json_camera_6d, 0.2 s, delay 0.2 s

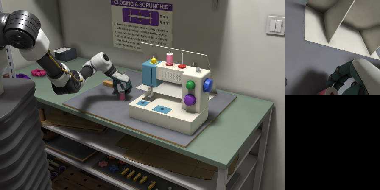R -107 -13 1731, 2 90 42, 94 -16 30, 26, tips 15 25 125, 24 65 125, 6 66 126, -10 40 66, -21 39 60. Base. Camera 1570, -2 -91 -42
{"arm": {"position": [-0.107, -0.013, 1.731], "rotation": [-0.337, -0.393, 0.856, 0.941, -0.163, 0.295], "gripper": 0.026, "thumb": [0.015, 0.025, 0.125], "index": [0.024, 0.065, 0.125], "middle": [0.006, 0.066, 0.126], "ring": [-0.010, 0.040, 0.066], "little": [-0.021, 0.039, 0.060]}, "base": [0.000, 0.000, 0.000]}

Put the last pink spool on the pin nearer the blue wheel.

{"arm": {"position": [-0.107, -0.013, 1.731], "rotation": [-0.337, -0.393, 0.856, 0.941, -0.163, 0.295], "gripper": 0.009, "thumb": [0.016, 0.033, 0.124], "index": [0.023, 0.062, 0.125], "middle": [0.006, 0.062, 0.125], "ring": [-0.010, 0.040, 0.064], "little": [-0.021, 0.039, 0.058]}, "base": [0.000, 0.000, 0.000]}
